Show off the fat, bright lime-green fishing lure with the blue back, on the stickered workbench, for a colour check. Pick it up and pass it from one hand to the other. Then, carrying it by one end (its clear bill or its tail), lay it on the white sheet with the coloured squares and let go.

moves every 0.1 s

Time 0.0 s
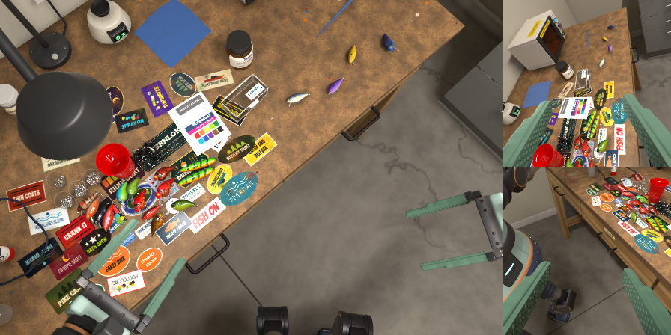C575 R573677269419556482488513598080e658690241 L467655267540550577573533440080e421690200

hold
L497504502499498499500
L493510504498495499500
L488519508496490498500
L483526511494487497500
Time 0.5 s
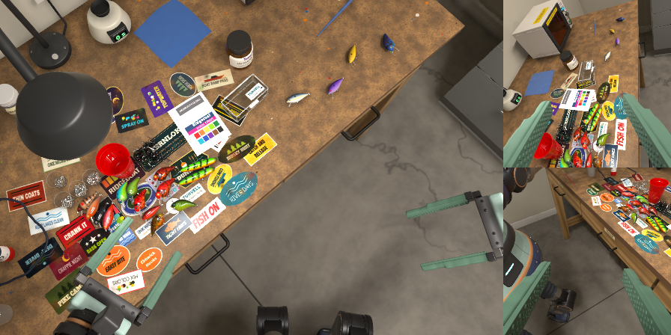C575 R573677269419556482488513598080e658690241 L464661270533552579580529447080e421693200

L481530513493485496500
L480531513493484496460
L480531513493484496460
L480531512493484496460
L479531512493484496460
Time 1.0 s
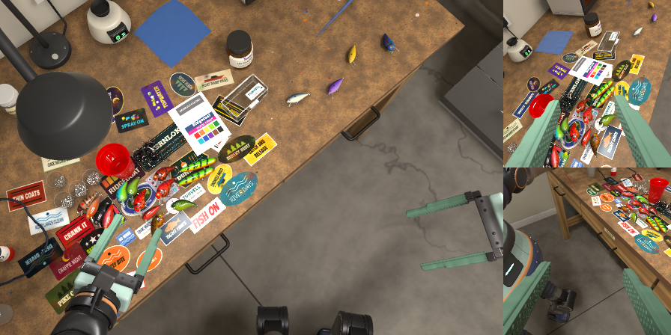C575 R573677269419556482488513598080e658690241 L453678277514561578594517470056e422701198

L479532512493484496460
L480532512493483496463
L480532512493484496500
L480533512493484496500e500501493
L480533511493484496500
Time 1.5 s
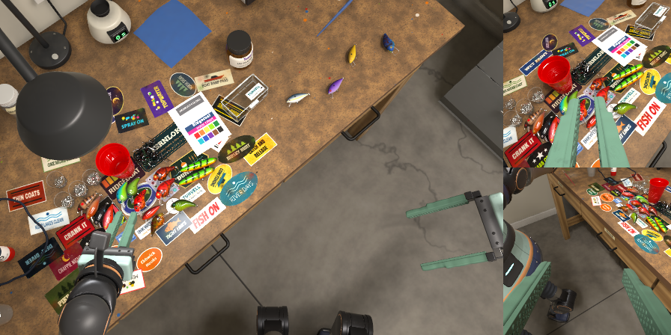C575 R573677269419556482488513598080e658690241 L443694283498569572600507496015e423704195

L481534510493484497500
L481535511493484497500
L480538511493484496500
L480540511494484496500
L481541510494484496500
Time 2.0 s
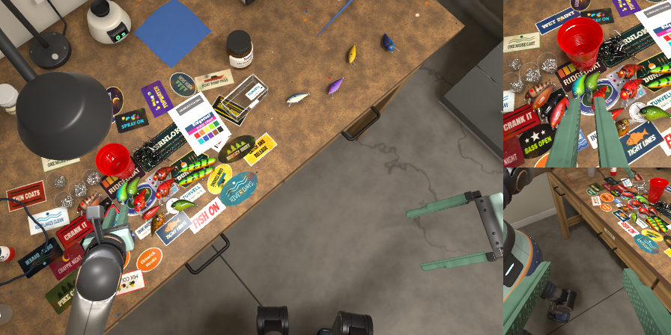C575 R573677269419556482488513598080e658690241 L431717289482580558596501528014e423703194

L482543510493484496500
L484537509494486497500
L488529507496489498500
L493516504498494499500
L497506501
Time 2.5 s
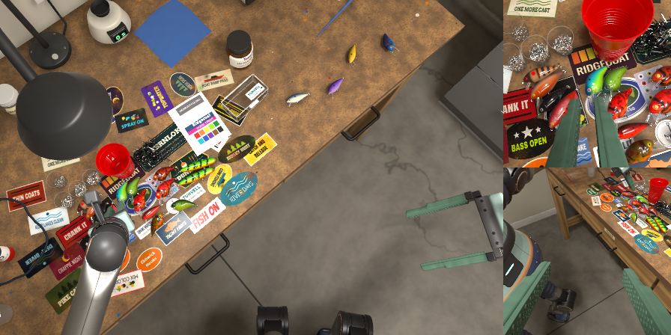C575 R573677269419556482488513598080e658690241 L424732293475585547589500546014e422698197

L500501500
hold
hold
L501505501
L502512502
L502519503
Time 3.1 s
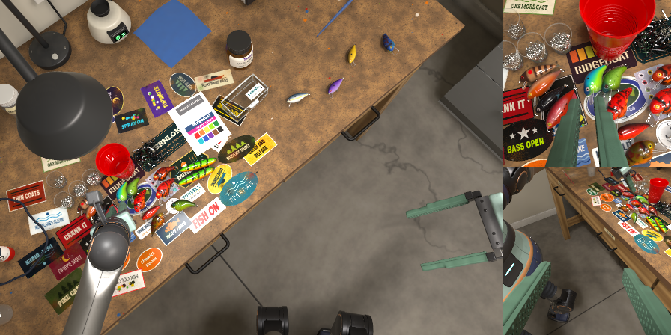C575 R573677269419556482488513598080e658690241 L425735293476585547589500546014e422698197

L501523505e499496499
L500523504500500499500e499494500
L499519503e500498502
L499512502e500499501
L499505502
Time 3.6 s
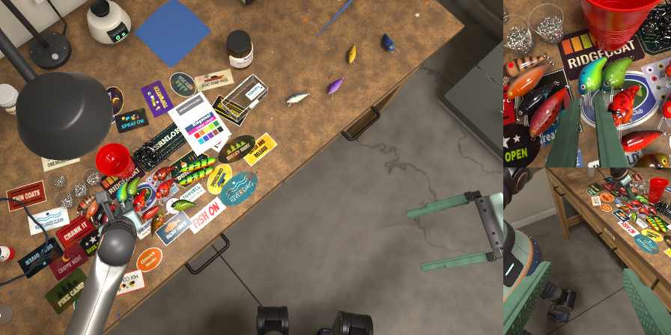C575 R573677269419556482488513598080e658690241 L425746295476585546589500546014e422696198

hold
hold
L500500500500500500486
hold
hold
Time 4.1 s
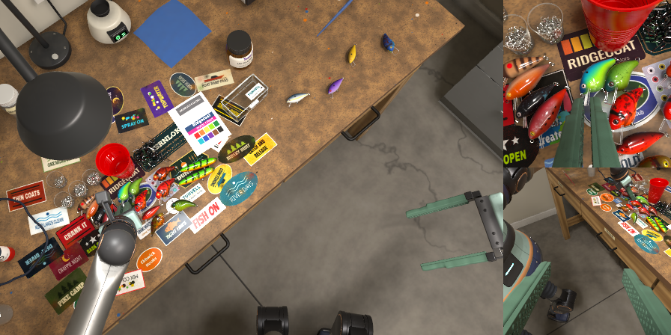C575 R573677269419556482488513598080e658690241 L425746295476585547589499546002e421696198

hold
hold
hold
hold
hold
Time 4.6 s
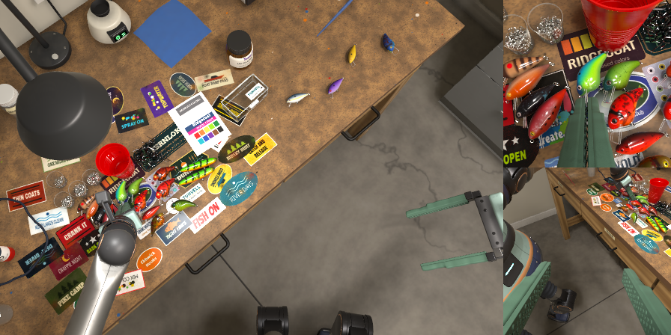C575 R573677269419556482488514598080e658690241 L425746295476585547589499546001e421696198

L498499497
L495498493
L495496492
L498492492
L502486491
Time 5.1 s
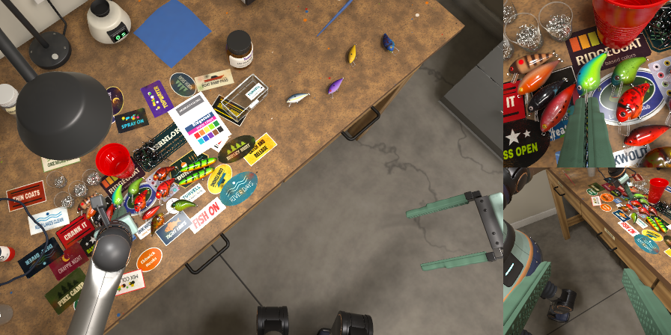C575 R573677269419556482488514598080e658690241 L423744292476585547589499546001e422700195

L506480490500501500500
L514479494500506500500
L522481499500512500500
L527488504500516500500
L529495508500517500500
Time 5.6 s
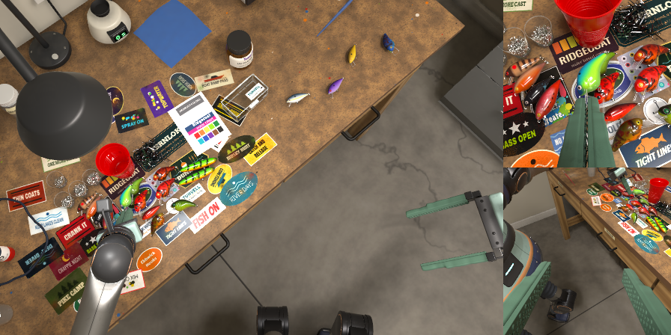C575 R573677269419556482488514598080e658690241 L432734290484585550595499532001e423702194

L529500511500518500500
L528501512500518500500
L527501511500518500500
L528501511500518500500
L528501511500518500500
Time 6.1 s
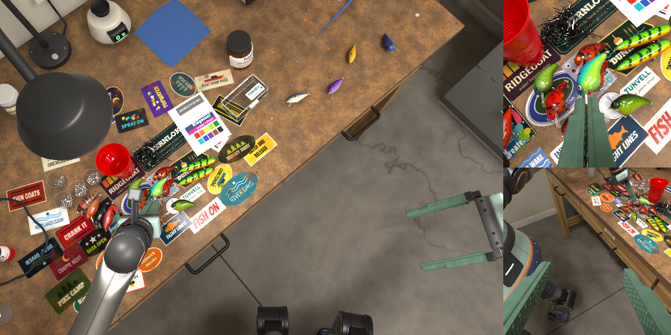C575 R573677269419556482488513598080e658690241 L448735296501585552600500498001e421695199

L528500511500518500500
L527500511500518500500
L528501510500518500500
L528501510500517500500
L529501510501518499500
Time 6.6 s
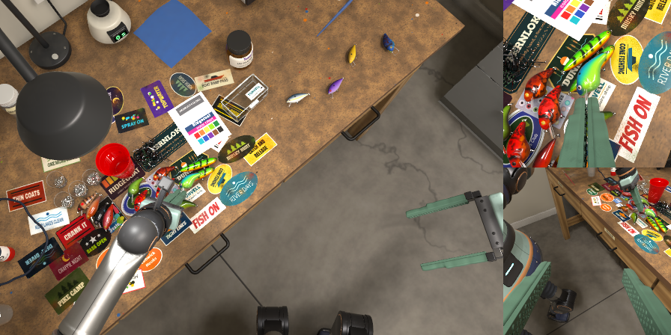C575 R573677269419556482488513598080e658690241 L463735301518586548594500466001e422680208

L529501510501519499500e507478520
L528501510500518500500e509479522
L528500510500518500500e511481524
L528500509500518500500e511486523
L528501508500518500500
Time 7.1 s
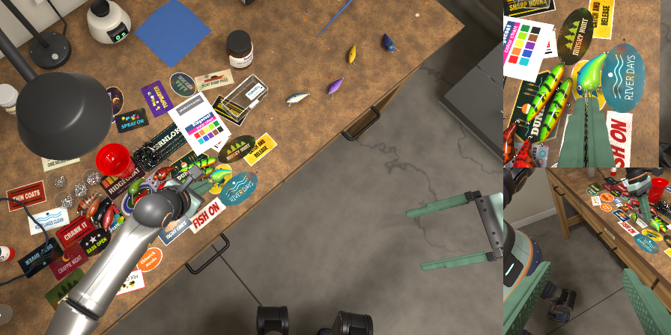C575 R573677269419556482488514598080e658690241 L476736306532586541579500438001e428668221

L527501508500518500500
L527502509500518500500
L527505509500517499500
L523512507501515499500e515497522
L516519505501511500500e514497519
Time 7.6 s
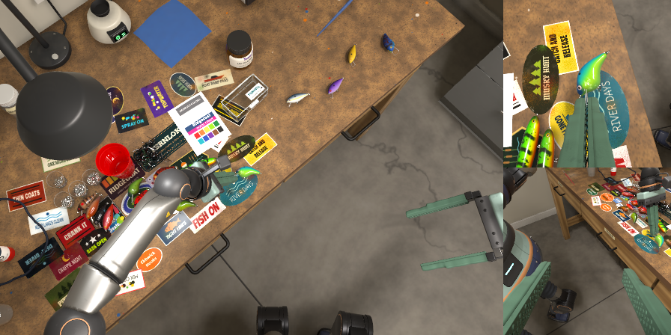C575 R573677269419556482488513598080e658690241 L492739311544586527552499415001e436665234

L508521502e510499513
L502520501e506500508
L499511500e503500504
hold
hold
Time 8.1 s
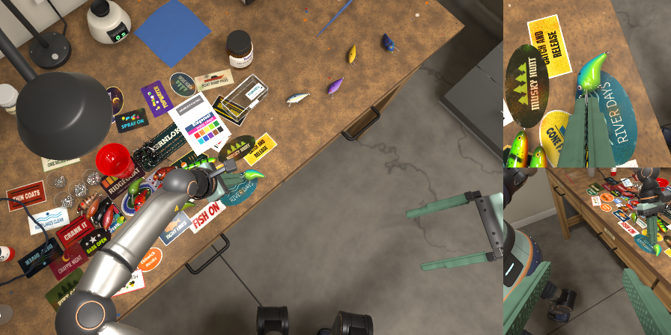C575 R573677269419556482488513598080e658690241 L494746312545585525549500413001e439665238

L500501500
L500501500500500500517
hold
hold
hold
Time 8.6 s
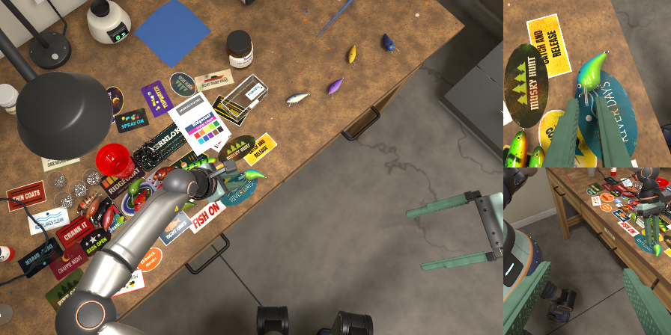C575 R573677269419556482488514598080e658690241 L494747312545585525549500413018e439665238

R499501501 L499498500
R492507506501501501500 L497490499
R484514512501503502460 L495481497
R475522518501504503460 L491472495501500500500
R468527523502505504460 L485466493502500500500
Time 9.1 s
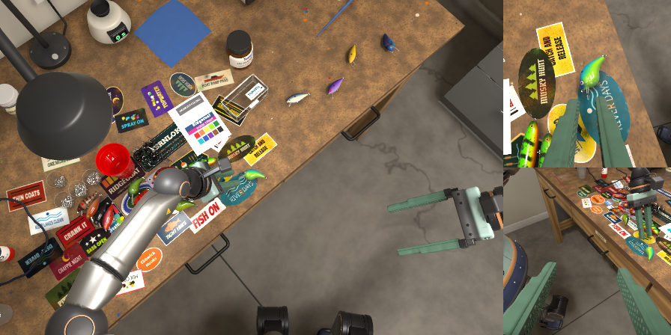C575 R564684275417554487491512599063e655694243 L491737310545585526549501413018e437663234

R465530526503506505460 L478466492504498499500
R465531527503506505465 L471467490507497499500
R465531527503506504500 L467469488508496499500
R465530527503506504500 L465471488509496498500
R466531527503506505500 L464472488510496498500
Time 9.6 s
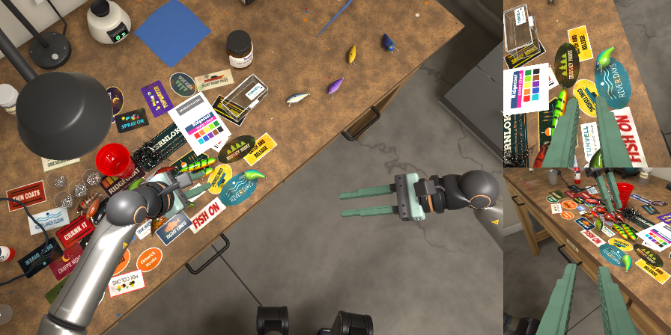C575 R547699288412548497500507600024e645704247 L476721305546580540554511416018e425668214

R466532526503507504500 L465474488509496498500
R466534526502507504500 L471479490507496499500
R467534526502506504500 L479485493505497499500
R469536525503506504500 L489492496503499500500
R470537524503506504500
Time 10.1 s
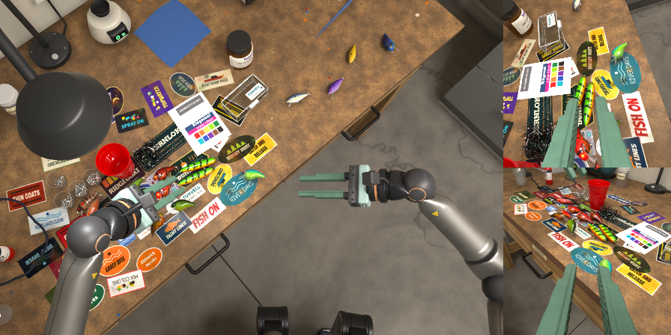C575 R527720303409540509511502599024e632714249 L463711301545572552559520421018e421688203

R471539523502505504500 L499500500
R472538522502505504500
R478531518502505503500
R484523513502504502500
R492512507
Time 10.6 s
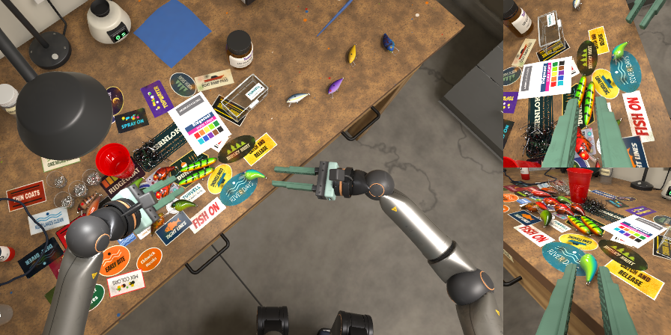C575 R515736312408534517518500598024e617722248 L463711301545573552558520421018e421688203

hold
hold
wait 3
R501499501
hold
hold
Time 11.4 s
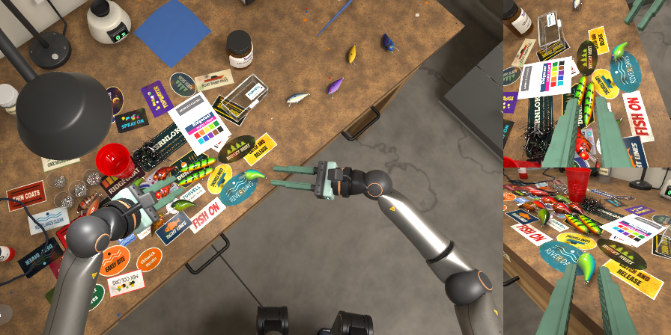C575 R515736313408534517518500598024e616722248 L463711301545573552558520421018e421688203

hold
R495504502
R490509503499501500500
R485515504
R484518505500501500500
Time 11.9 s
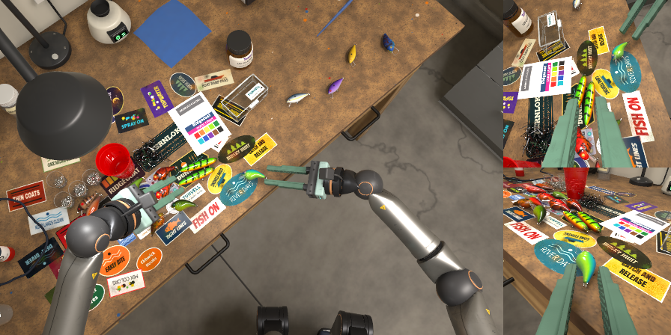C575 R511741314408534518519501598024e612723248 L463711301545573552558520421018e421688203

R487516504
R491513502500501500500
R495507501
R498503501
hold
hold
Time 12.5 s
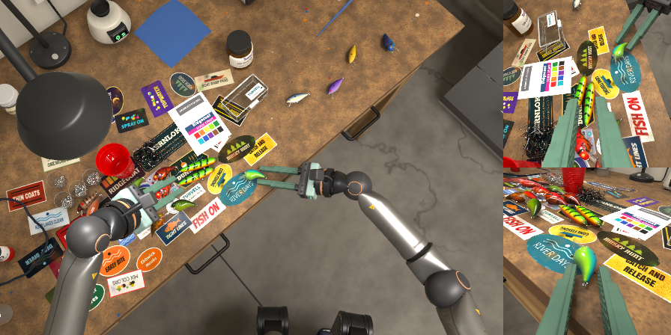C575 R507745315408534519520500598024e606724248 L463711301545573552558520421018e421688203

R499500500500500500497
hold
R499500500500500500497
hold
R500500500500500500497
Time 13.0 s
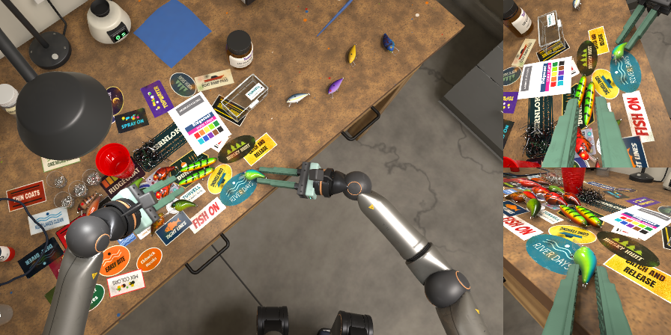C575 R507745316408534519520500598016e606724248 L463711301545573552558520421018e421688203

hold
R500500500500500500497
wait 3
R504491499
R507479498
R508469496501499499500
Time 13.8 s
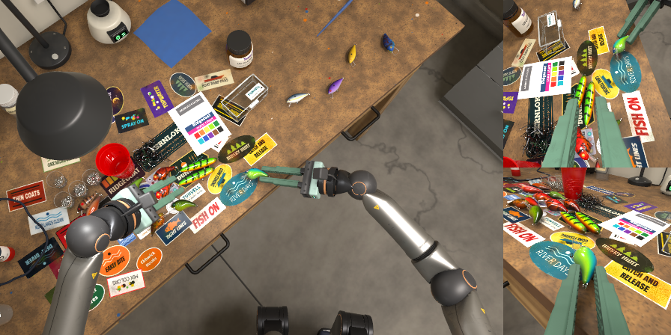C575 R509739315408534519520500598016e609723248 L463711301545573552558520421018e421688203

R503463493503498498500 L501499499
R489464489507498497500 L505496495
R475467484511497496500 L510493490
R466472481513496495500 L517494486
R464476483513496494500 L524496486
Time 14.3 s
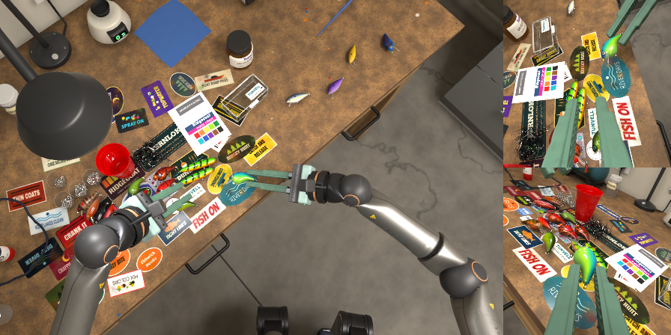C575 R498722307410538520514481597016e610713253 L469708296545573552558520421018e421691203

R470481486510496495500 L522502493
R479486490507497497500 L515507501
R489493494504499498500 L508507503
hold
hold
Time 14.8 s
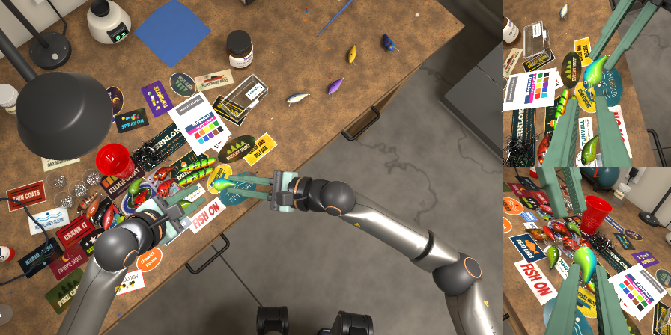C575 R491717304411540521510472595016e604707255 L475710296545573552558520421018e421690203

hold
hold
L500500500
hold
R500501500
hold
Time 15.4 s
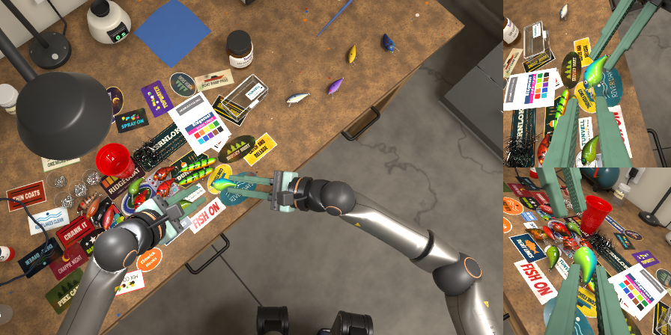C575 R491717304411540521510472595016e604707255 L475710296545573552558520421018e421690203

hold
hold
L503505502499499500500
L505510505
L507513506499499501500
L508514507498498501500
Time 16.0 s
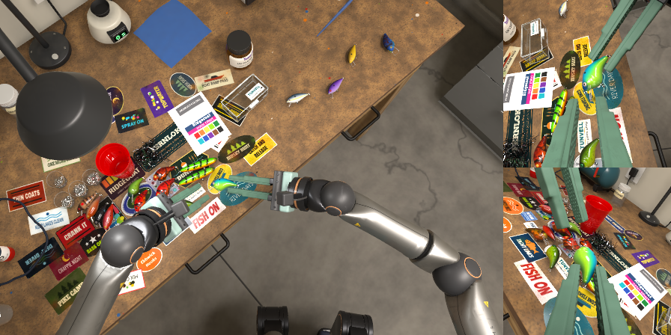C575 R491717304411540521510472595016e604707255 L477714297544574552559519422018e421687204

L508513507
L506511506499499501500
L504507503
hold
hold
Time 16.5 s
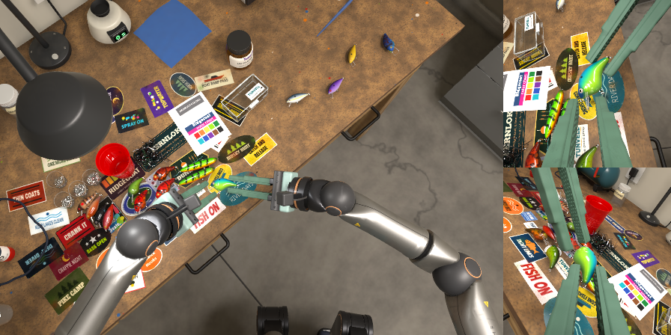C575 R491717304411540521510472595016e604707255 L480719300542575551560518423018e422680206

L500500501500500500482
L500500501
hold
hold
hold
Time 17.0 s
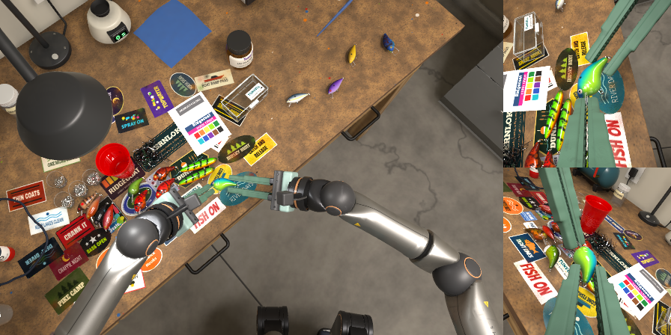C575 R491717304411540521510472595015e604707255 L480719300542575550560518422001e422680206

hold
hold
hold
R500500499500500500513
hold
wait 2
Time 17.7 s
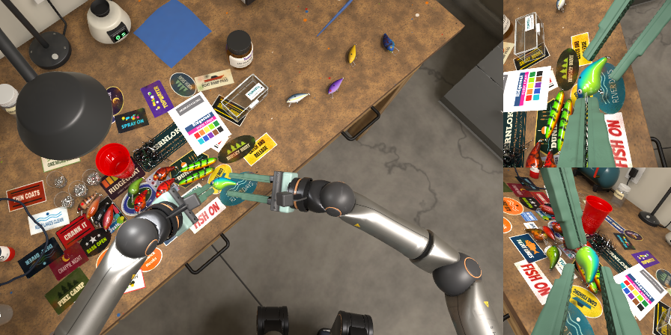C575 R491717303411540521510472595028e604707255 L480719300542575551560519422001e422680206

R506501500 L498502504500498499500
R517502499 L495504513499494499500e502488506
R527497494 L491506525497490498500e506474515
R535489486 L488509535496486497500e512466526
R537482479500499500540 L486510540496484497500e515468529
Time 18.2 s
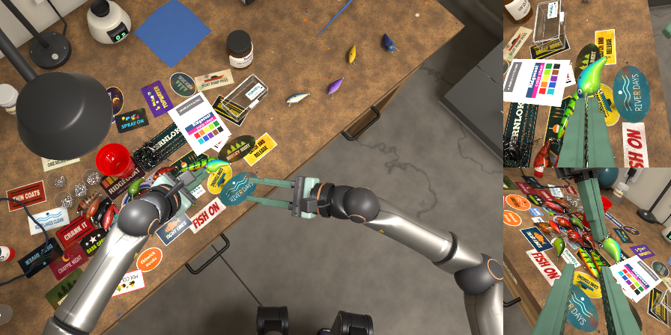C575 R503714299411540522510472595028e615708255 L475722312536576554574513433001e425670213

R538478475500499500540 L484511542496482497500e519474534
R533478477500500500540 L484513542496482497500
R526483481500500500540 L483515543496482497500
R515489489500499500533 L484517542496482497500
R506495496 L484520542496482497500
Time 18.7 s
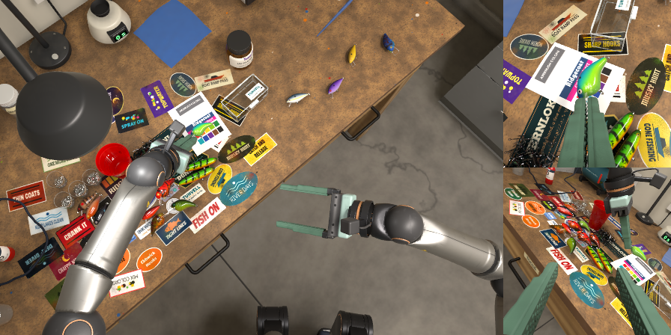C575 R517705290411540522510471595069e632706252 L466731335521580556592504461001e437660233

R501499499 L485518537497485497500
L488515529498488497500
L492509518499492498500
L496504508499496500500
hold
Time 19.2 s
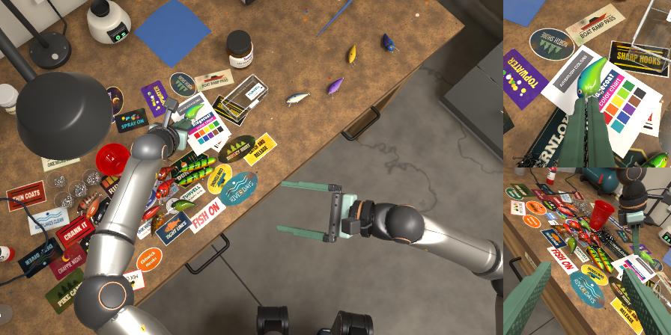C575 R517705290411540521510471595080e633706252 L461736346515581556597500475001e445664245

hold
hold
L500505500
L500512501501501500500
L500516502
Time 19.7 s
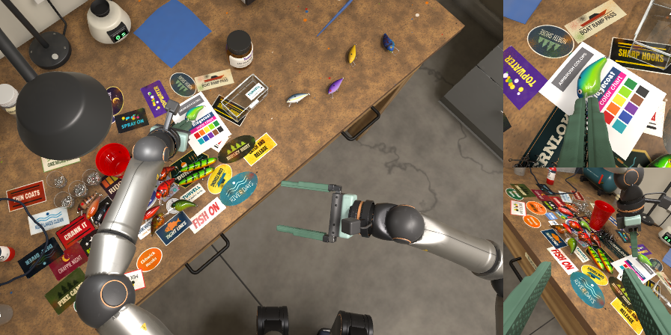C575 R517705290411540521510471595080e632706252 L461740346515581557597500475001e445665246

L500517502500501500500
L501515503e504506506
L501513502500501500500e507500506
L501508501e506498504
Le502499501
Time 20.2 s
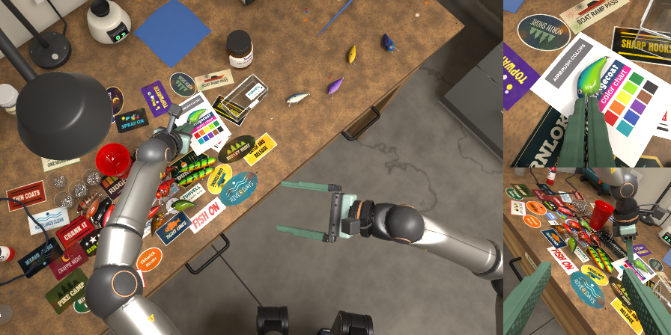C575 R517705290411540521510471595080e632706252 L461746347515581556596500473001e448667248

L500500500
hold
L500500500500500500514
L500500500
hold
hold
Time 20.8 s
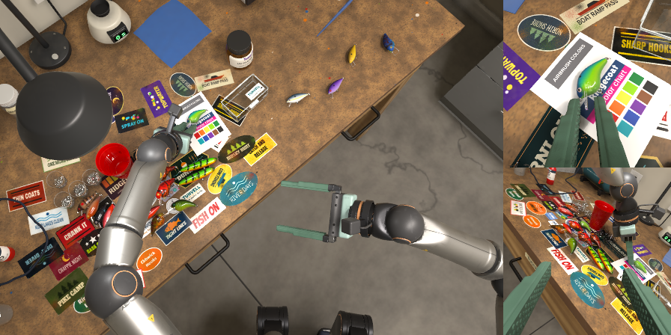C575 R517705290411540521510471595080e632706252 L461746347515581556596500473015e448667249

L500499499
L499490495
L497479491
L496467488
L496460486500500500540
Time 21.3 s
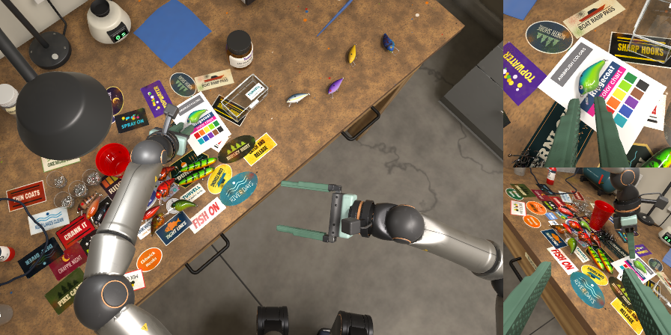C575 R517705290411540521510471595080e632706252 L460738344515581557596500474015e445662244

L496453484500500500540
L496453484499500500540
L497461487499500500540
L498473491500500500540
L498485496500500500533
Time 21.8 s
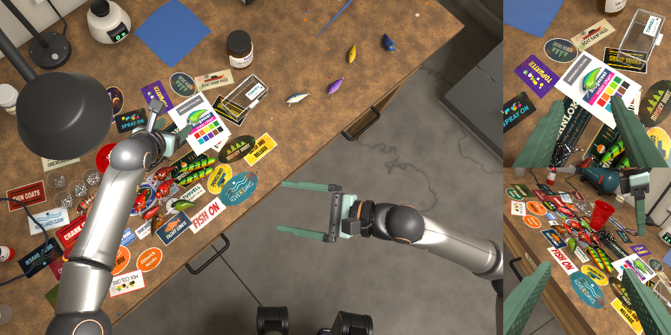C575 R517705290411540521510471595080e632706252 L459716336515581557596500474056e442651233

hold
hold
hold
hold
hold
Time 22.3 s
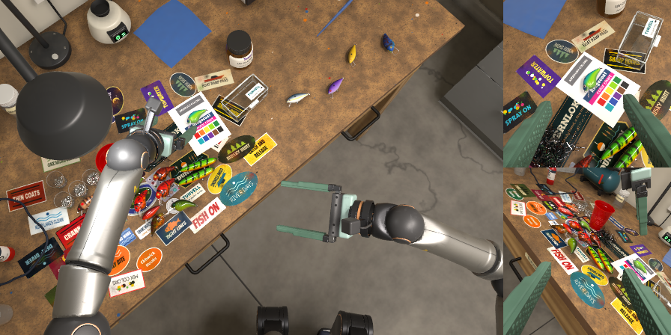C575 R517705290411540521510471595080e632706252 L458715336515581557596500474080e442651233

hold
hold
hold
hold
hold
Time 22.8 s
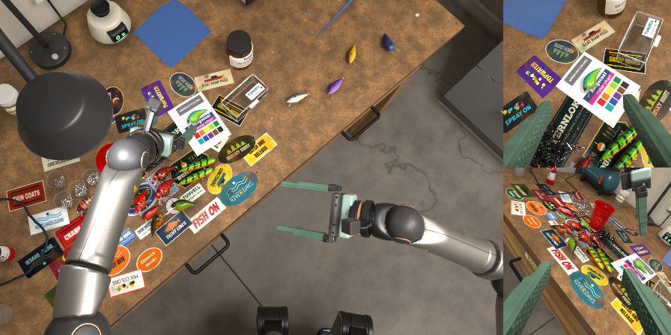C575 R517705290411540521510471595080e632706252 L458715336515581557596500474080e442651233

done
